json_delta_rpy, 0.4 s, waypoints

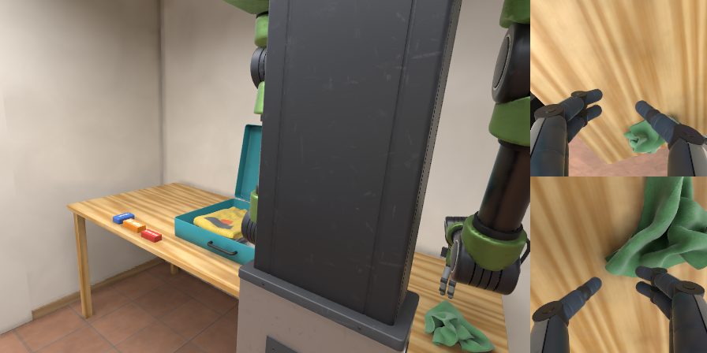R 574 -174 86, -9 1 -100, -98 17 9, 44, tips 0 -31 146, 12 30 146, -12 30 147. L 459 82 153, 0 -14 -99, 87 -49 7, 43, tips 0 31 146, 12 -29 147, -12 -29 147. Base. Camera -518 -146 636, 81 54 -23, 57 -82 6

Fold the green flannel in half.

{"right": {"position": {"x": 1.1, "y": -4.4, "z": -55.8}, "rotation": {"roll": 0.0, "pitch": -0.1, "yaw": 3.9}, "thumb": {"thumb_x": 0.0, "thumb_y": 0.5, "thumb_z": 0.0}, "index": {"index_x": 0.0, "index_y": -0.7, "index_z": 0.0}, "middle": {"middle_x": 0.0, "middle_y": -0.5, "middle_z": 0.0}}, "left": {"position": {"x": 0.1, "y": -0.1, "z": -0.1}, "thumb": {"thumb_x": 0.0, "thumb_y": -0.6, "thumb_z": 0.0}, "index": {"index_x": 0.0, "index_y": -0.2, "index_z": 0.0}}, "base": {"forward": -0.1, "left": 0.0, "turn_left": 0.0}}
